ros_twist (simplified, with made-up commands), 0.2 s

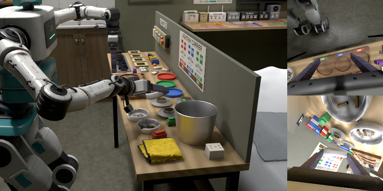R 561 -44 113, 66 66 -36, -75 56 -35, 96. L 381 293 129, 0 0 -100, 0 100 0, 128. Base. Camera 435 -1337 606, 5 93 -36, 100 -6 0

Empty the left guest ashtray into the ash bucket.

right_twist: {linear: {x: -0.118, y: 0.188, z: -0.090}, angular: {x: 0.29, y: 0.49, z: 0.06}}
right_gripper: {position: 0.086}
left_twist: {linear: {x: 0.000, y: 0.000, z: 0.000}, angular: {x: 0.00, y: 0.00, z: 0.00}}
left_gripper: {position: 0.128}
cmd_vel: {linear: {x: 0.000, y: 0.000}, angular: {z: 0.00}}
